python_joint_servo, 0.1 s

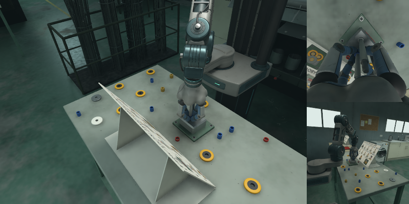R joints -2 -37 6 124 0 49 -51, 465 199 925, 1 0 -100, 0 100 0, 12, tips 0 -17 156, 16 0 155, 0 14 155, -15 0 155. Torso joints 577. Base. Camera 894 598 1503, -41 -64 -65, -80 59 -6
arm.servo_j([-0.032, -0.649, 0.110, 2.169, -0.001, 0.855, -0.889])
arm.gripper.move(0.012)
arm.move_thumb(0.000, -0.017, 0.156)
arm.move_index(0.016, 0.000, 0.155)
arm.move_middle(0.000, 0.014, 0.155)
arm.move_ring(-0.015, 0.000, 0.155)
torso.move(0.577)
base.move(0.000, 0.000, 0.000)

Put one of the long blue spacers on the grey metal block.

arm.servo_j([-0.032, -0.649, 0.106, 2.167, -0.001, 0.861, -0.889])
arm.gripper.move(0.009)
arm.move_thumb(0.000, -0.018, 0.156)
arm.move_index(0.017, 0.000, 0.155)
arm.move_middle(0.000, 0.015, 0.155)
arm.move_ring(-0.016, 0.000, 0.155)
